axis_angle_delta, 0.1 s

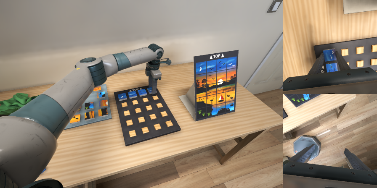R 386 -462 274, 0 0 -100, 0 -100 0, 128. L 762 143 37, 0 0 -100, -83 -56 0, 50. Base. Head 17 44. Camera 134 22 611, 69 21 -70, 29 -96 0

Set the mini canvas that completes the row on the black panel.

right position: 0.0 0.0 0.0; rotation: -0.68 -0.73 -0.01 0.1
left position: 0.0 0.0 -0.5; rotation: -0.19 -0.98 -0.05 0.1; gripper: 4.3
base: 0.0 0.0 0.0
